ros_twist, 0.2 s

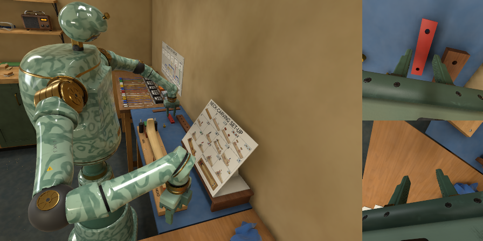R 380 -428 1079, 0 -1 -100, 56 83 0, 53. L 439 519 901, 0 0 -100, 97 23 0, 42. Base. Camera 313 -816 1656, 13 85 -51, 99 -11 8

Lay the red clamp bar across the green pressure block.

right_twist: {linear: {x: 0.000, y: 0.000, z: 0.000}, angular: {x: 0.00, y: 0.00, z: 0.00}}
right_gripper: {position: 0.053}
left_twist: {linear: {x: -0.005, y: -0.005, z: -0.042}, angular: {x: 0.00, y: 0.00, z: 0.00}}
left_gripper: {position: 0.042}
cmd_vel: {linear: {x: 0.000, y: 0.000}, angular: {z: 0.00}}
